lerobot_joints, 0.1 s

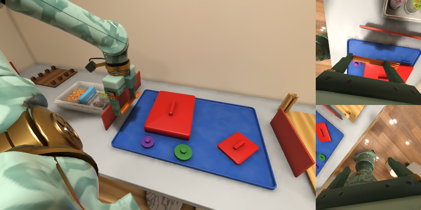R joints 138 40 -94 114 -95 119 -145, 382 -152 293, 0 0 -100, 0 -100 0, 110. L joints 23 131 -33 129 135 -64 151, 309 450 129, 1 -2 -100, 86 51 0, 90. Torso joints 276. Base. Head 52 40. Camera 144 66 461, 48 60 -64, 78 -62 0
{"right_j1.pos": 138.0, "right_j2.pos": 40.1, "right_j3.pos": -94.1, "right_j4.pos": 114.2, "right_j5.pos": -95.5, "right_j6.pos": 119.2, "right_j7.pos": -145.3, "right_grip.pos": 100, "left_j1.pos": 23.3, "left_j2.pos": 131.3, "left_j3.pos": -33.1, "left_j4.pos": 129.2, "left_j5.pos": 134.6, "left_j6.pos": -63.8, "left_j7.pos": 151.3, "left_grip.pos": 82, "t1.pos": 276.3, "forward.pos": 0.0, "left.pos": 0.0, "turn_left.pos": 0.0, "pan.pos": 51.5, "tilt.pos": 40.1}

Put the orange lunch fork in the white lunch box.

{"right_j1.pos": 138.1, "right_j2.pos": 40.1, "right_j3.pos": -94.0, "right_j4.pos": 114.3, "right_j5.pos": -95.5, "right_j6.pos": 119.3, "right_j7.pos": -145.3, "right_grip.pos": 100, "left_j1.pos": 27.4, "left_j2.pos": 128.5, "left_j3.pos": -37.3, "left_j4.pos": 124.0, "left_j5.pos": 135.3, "left_j6.pos": -69.1, "left_j7.pos": 138.9, "left_grip.pos": 72, "t1.pos": 275.7, "forward.pos": 0.2, "left.pos": 0.0, "turn_left.pos": 0.0, "pan.pos": 51.5, "tilt.pos": 40.1}
